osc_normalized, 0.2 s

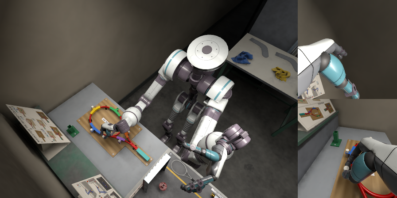R 710 -315 126, 46 -4 -89, -8 -100 0, 4, tips 21 41 153, 24 74 154, 9 56 79. L 714 324 905, 69 -71 16, -71 -63 31, 119, tips 21 14 152, 30 -130 154, 6 -130 154. Base. Camera 961 321 1596, -44 -35 -83, -68 73 5

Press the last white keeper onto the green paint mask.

[-0.282, -0.153, 0.021, 0.010, 0.004, -0.043, 1.00, 0.000, 0.000, 0.000, 0.000, 0.000, 0.000, 0.000, 0.000, 0.000, 0.000, 0.000, 0.000, 0.000, 0.000, 0.000, -1.00, 0.000, 0.000, 0.000, 0.000, 0.000, 0.000, 0.000, 0.000, 0.000, 0.000, 0.000, 0.000]
